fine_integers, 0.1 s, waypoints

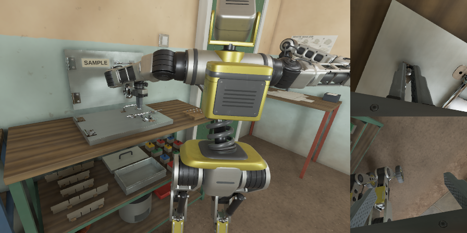R 292 -362 255, 0 0 -100, 0 -100 0, 110. L 500 395 44, 0 0 -100, -60 -80 1, 10. Base. Camera -603 198 415, 93 -4 -36, -2 -100 6
29223,-36174,25456,31408,19,-1,11000,49992,39486,4385,29775,-9842,-25,1016,0,0,0

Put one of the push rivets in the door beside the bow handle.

29274,-36154,25455,31409,17,-1,11000,50040,39474,4138,29781,-9852,2,0,-1,-2,-4
